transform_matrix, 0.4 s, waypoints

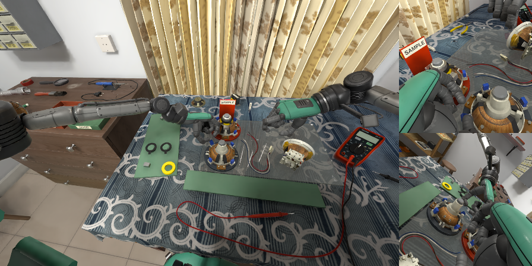R 543 -75 106, -9 33 -94, -26 90 34, 22, tips 17 21 106, 17 73 108, 6 44 74, -10 40 66, -22 39 59. L 514 116 54, -23 -46 -85, -85 52 -5, 9, tips 18 -30 106, 17 -64 108, 7 -43 74, -10 -40 66, -22 -39 59. Base. Head 18 36. Camera 172 27 473, 63 25 -73, 30 -95 -6
right matrix: -0.962 -0.256 -0.094 0.543 -0.273 0.903 0.332 -0.075 0.000 0.345 -0.939 0.106; gripper: 0.022; thumb: 0.017 0.021 0.106; index: 0.017 0.073 0.108; middle: 0.006 0.044 0.074; ring: -0.010 0.040 0.066; little: -0.022 0.039 0.059
left matrix: -0.467 -0.853 -0.231 0.514 -0.717 0.519 -0.465 0.116 0.517 -0.051 -0.855 0.054; gripper: 0.009; thumb: 0.018 -0.030 0.106; index: 0.017 -0.064 0.108; middle: 0.007 -0.043 0.074; ring: -0.010 -0.040 0.066; little: -0.022 -0.039 0.059
base: 0.000 0.000 0.000
head: 0.315 0.627

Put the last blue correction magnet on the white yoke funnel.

right index: 0.016 0.073 0.108; middle: 0.006 0.043 0.074; little: -0.021 0.039 0.059
left matrix: -0.494 -0.837 -0.237 0.521 -0.709 0.545 -0.447 0.125 0.503 -0.053 -0.863 0.041; gripper: 0.011; thumb: 0.018 -0.028 0.106; index: 0.017 -0.065 0.108; middle: 0.006 -0.043 0.074; ring: -0.010 -0.040 0.065; little: -0.021 -0.039 0.059
